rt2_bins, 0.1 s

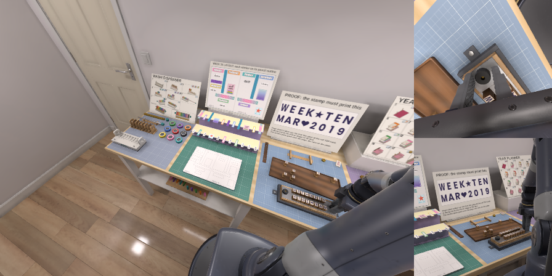R 394 -269 46, 0 0 -100, -92 39 0, 31. Base. Camera 16 180 686, 65 24 -72, 35 -94 0

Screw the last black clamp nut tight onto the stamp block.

0 128 128 128 128 128 170 184 128 128 128
